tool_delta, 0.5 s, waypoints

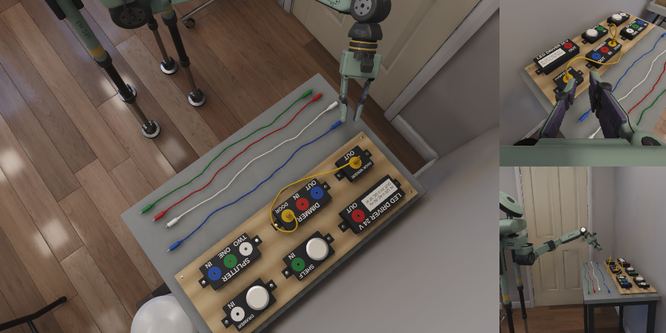R 250 853 371, -8 61 -79, -99 1 11, 22. Base. Camera 1011, 0 96 26, 100 0 0

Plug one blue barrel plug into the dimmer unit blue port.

R467512491460452548524 B500500500
